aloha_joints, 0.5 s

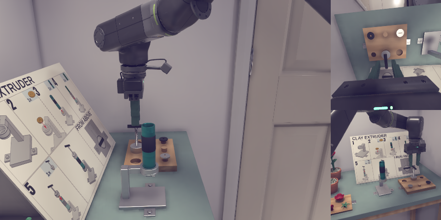R joints 9 68 35 0 77 -47, 760 -181 118, 0 0 -100, -62 79 0, 32. Torso joints 482. Camera 297 324 367, 55 -77 -31, -81 -58 0
[0.164, 1.179, 0.617, 0.003, 1.342, -0.828, 0.29, 0.482]

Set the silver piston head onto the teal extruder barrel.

[0.165, 1.213, 0.631, 0.003, 1.297, -0.820, 0.00, 0.482]
